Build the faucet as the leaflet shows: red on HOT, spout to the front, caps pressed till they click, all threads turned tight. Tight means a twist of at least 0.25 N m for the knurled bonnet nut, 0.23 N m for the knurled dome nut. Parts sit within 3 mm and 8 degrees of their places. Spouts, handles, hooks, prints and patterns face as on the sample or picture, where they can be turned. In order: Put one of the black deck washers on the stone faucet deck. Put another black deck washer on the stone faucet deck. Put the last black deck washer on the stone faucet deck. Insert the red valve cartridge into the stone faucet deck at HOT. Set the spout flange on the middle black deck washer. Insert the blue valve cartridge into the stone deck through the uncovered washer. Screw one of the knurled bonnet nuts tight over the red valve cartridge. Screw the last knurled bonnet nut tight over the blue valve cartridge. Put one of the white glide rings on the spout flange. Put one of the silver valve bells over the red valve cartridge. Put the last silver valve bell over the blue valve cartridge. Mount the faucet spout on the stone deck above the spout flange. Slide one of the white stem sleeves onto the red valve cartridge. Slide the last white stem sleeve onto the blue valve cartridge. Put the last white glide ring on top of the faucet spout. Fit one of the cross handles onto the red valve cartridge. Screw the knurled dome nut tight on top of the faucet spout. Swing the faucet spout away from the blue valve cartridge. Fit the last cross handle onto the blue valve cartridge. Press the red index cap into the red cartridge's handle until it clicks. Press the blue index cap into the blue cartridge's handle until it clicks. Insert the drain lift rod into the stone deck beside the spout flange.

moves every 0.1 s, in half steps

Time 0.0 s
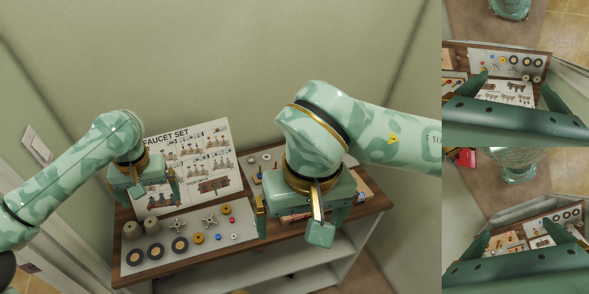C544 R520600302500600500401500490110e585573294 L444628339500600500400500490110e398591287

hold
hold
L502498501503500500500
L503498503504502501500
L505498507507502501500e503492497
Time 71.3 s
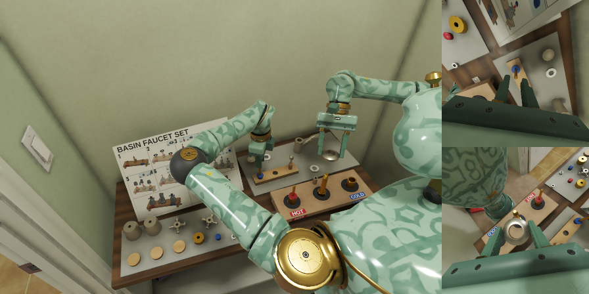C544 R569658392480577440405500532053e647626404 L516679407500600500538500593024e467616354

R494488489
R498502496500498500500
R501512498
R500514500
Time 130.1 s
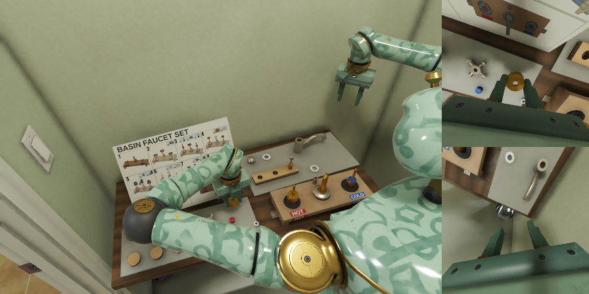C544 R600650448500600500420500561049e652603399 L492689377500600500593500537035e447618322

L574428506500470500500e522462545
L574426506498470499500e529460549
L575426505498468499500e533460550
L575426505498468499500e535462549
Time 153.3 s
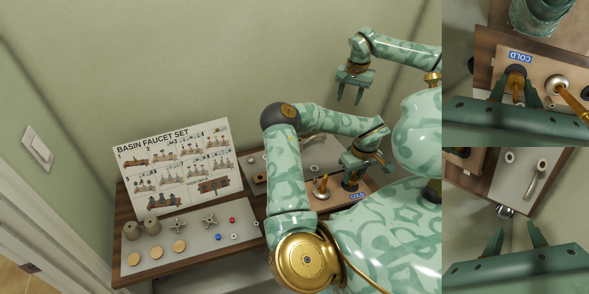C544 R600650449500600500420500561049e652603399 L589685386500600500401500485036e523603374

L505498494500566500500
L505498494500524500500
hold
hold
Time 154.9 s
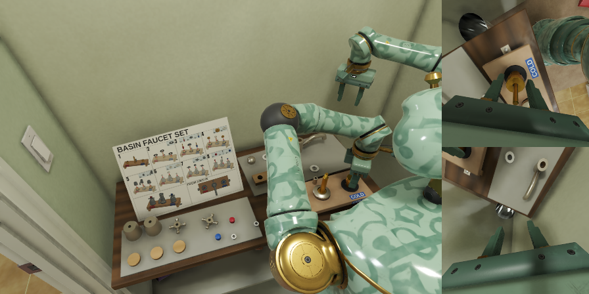C544 R600650448500600500420500561049e652603399 L590685386500600500467500406047e523604374

L500500497500388500500
L498500499501388498500
L498500499501390498500
L500498500500388500500
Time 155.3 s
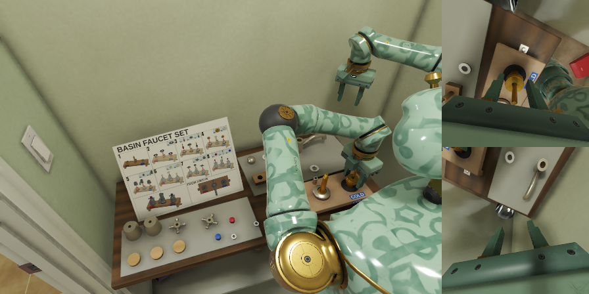C544 R600650448500600500420500561049e652603399 L589685386500600500548500412047e522605374

L500498500500388500500
L501500498500388500500
L500500497500390500500
L500498497500390500500
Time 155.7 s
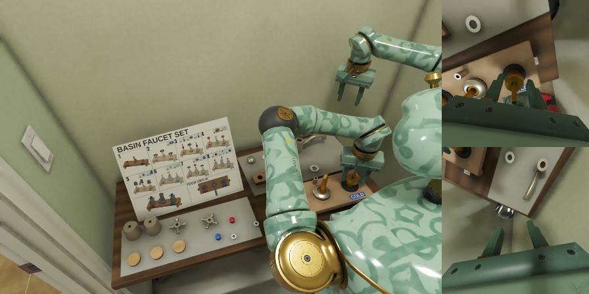C544 R600650448500600500420500561049e652603399 L590685386500600500597500476047e522607375

L500498500500388500500
L500500500500388500500
L500500500500388500500
L500500497500388500500
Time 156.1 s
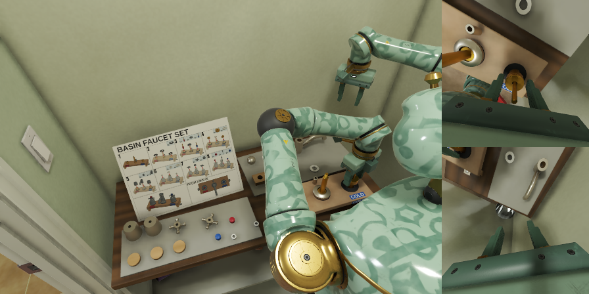C544 R600650448500600500420500561049e652603399 L590685386500600500583500556047e521609375

L500498497500390500500
L498498499500390500500e492516503
L500500500500388500500
L501500498500388500500
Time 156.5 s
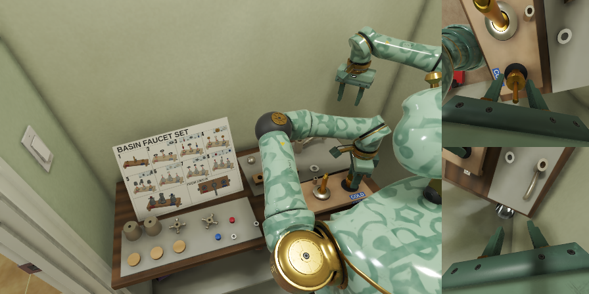C544 R600650448500600500420500561049e652603399 L590685386500600500514500599047e520612376

L501500498500396500500
L498500499500434500500
L498498499
hold
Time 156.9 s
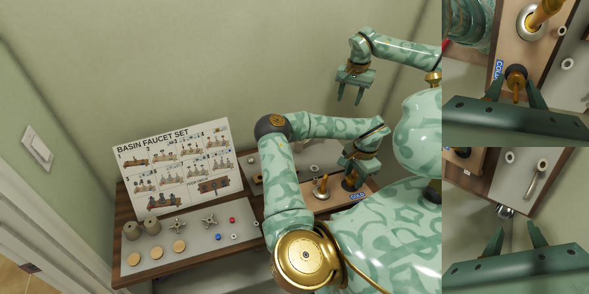C544 R600650448500600500420500561049e652603399 L589685386500600500474500597047e519614376

L501498498500500500476
hold
hold
L501500496500502500500
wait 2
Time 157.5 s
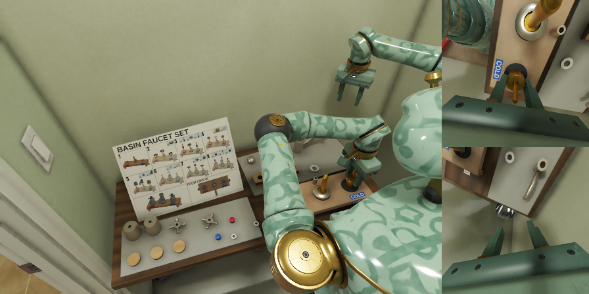C544 R600650449500600500420500561049e652603399 L590685386500600500474500597035e519614376

L501500496500546500500
L501500496500594500500
L500500497500612500500
L500500497500612500500
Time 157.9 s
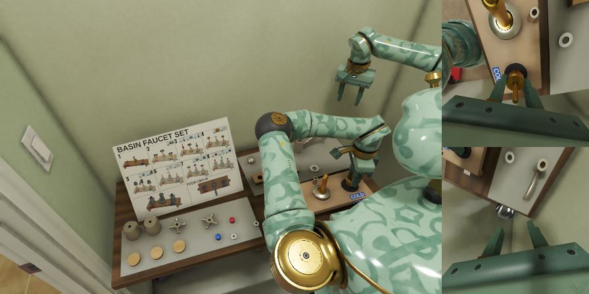C544 R600650448500600500420500561049e652603399 L590685386500600500528500596035e520612376

L501500498500612500500
L501500498500612500500
L501500498500612500500
L503500500502612501500
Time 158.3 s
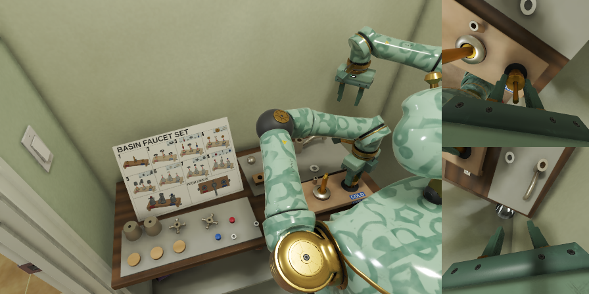C544 R600650448500600500420500561049e652603399 L589685385500600499590500543035e521609375

L503500500502612501500
L503500500500612500500
L504500501500612500500
L504500501500612500500
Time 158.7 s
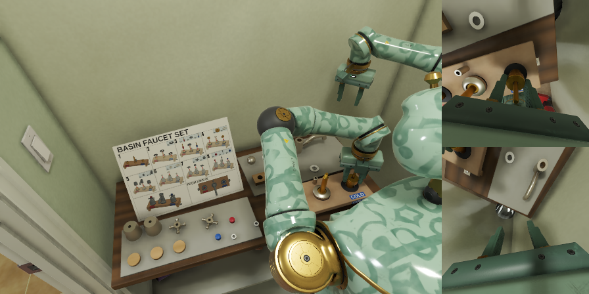C544 R600650448500600500420500561049e652603399 L589685385500600499592500462035e521607375

L506500500501610498500
L506500500501612498500
L506500500501612498500
L507500498501612498500
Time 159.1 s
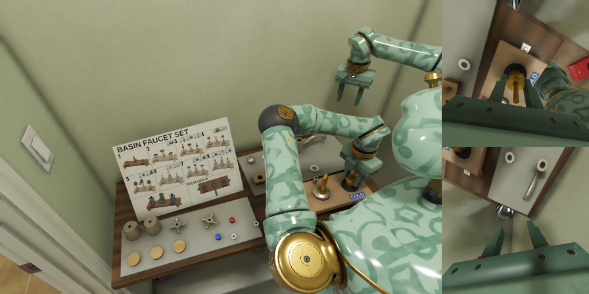C544 R600650448500600500420500561049e652603399 L589685386499600500544500410035e522605374

L507500498501612498500
L507500498501612498500
L508498497501612498500
L508498497500612500500
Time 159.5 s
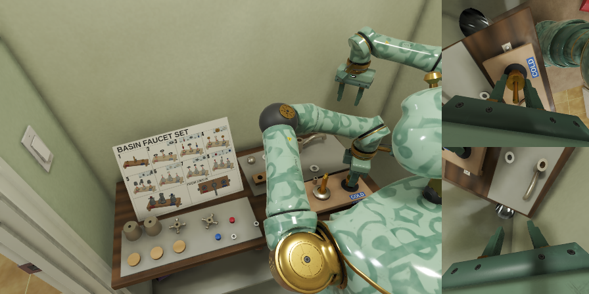C544 R600650449500600500420500561049e652603399 L589685386499600500453500412035e523604374

L508498497498612499500
L507498495498612499500
L507498495498614499500
L505500494498608499500
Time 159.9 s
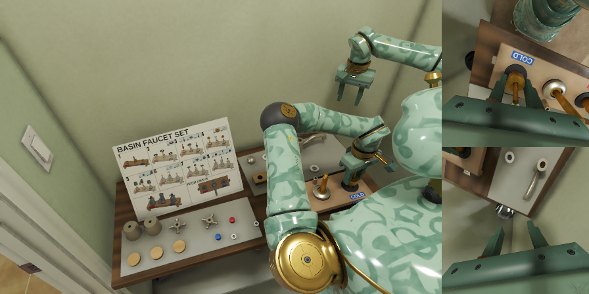C544 R600650448500600500420500561049e652603399 L589685386500600500404500473037e523603374

L503498500500570500500
L504500501500530500500
hold
hold
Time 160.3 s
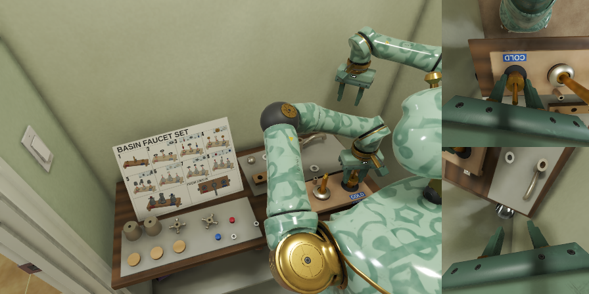C544 R600650448500600500420500561049e652603399 L589685385500600500400500503036e523603374

L504500501501504498511
hold
L503500500500502500500
hold
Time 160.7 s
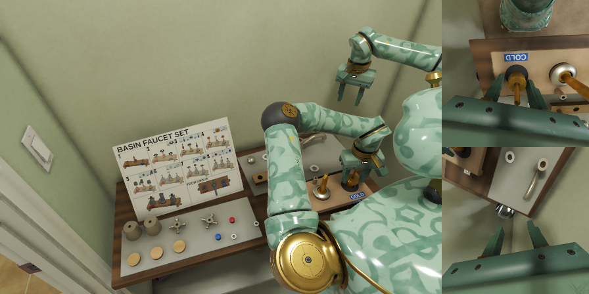C544 R601650448500600500420500561049e652603399 L590685386500600500400500504047e523603374

L500496497
R498492499 L500484497
R500488500 L500468500
R501484498 L498442499
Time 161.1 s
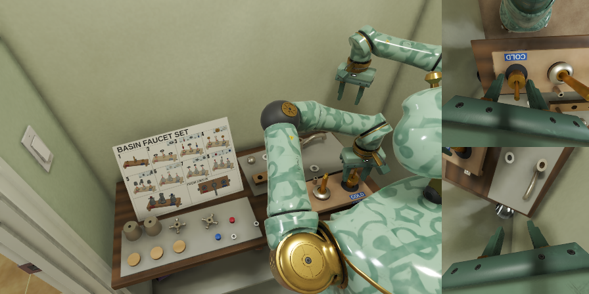C544 R600648449500600500420500561049e651602399 L590682386500600500400500505047e523601373

R498488496 L496420499
R491502489497500503500 L480414496500494500500
R482520481493500505500 L461422493500490500500
R469540468489500509500 L436440492500484500500
